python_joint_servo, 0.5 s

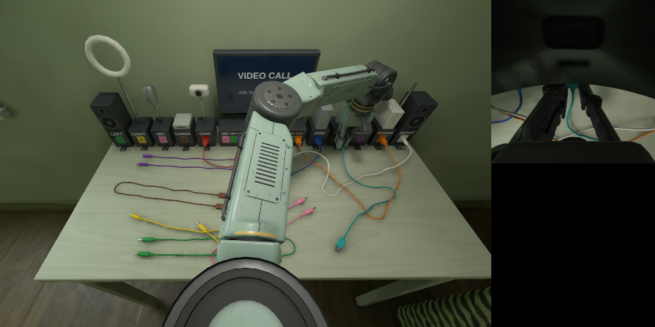R joints 3 100 102 61 -102 -84 -64, 787 -351 53, 4 1 -100, 2 -100 -1, 16. Torso joints 614. Base. Head 0 50. Camera 233 0 580, 65 0 -76, 0 -100 0
arm.servo_j([0.049, 1.739, 1.783, 1.067, -1.781, -1.461, -1.110])
arm.gripper.move(0.016)
torso.move(0.614)
base.move(0.000, 0.000, 0.000)
head.move(0.002, 0.868)

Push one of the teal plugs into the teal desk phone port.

arm.servo_j([0.041, 1.740, 1.781, 1.082, -1.777, -1.453, -1.118])
arm.gripper.move(0.026)
base.move(-0.001, 0.000, 0.000)
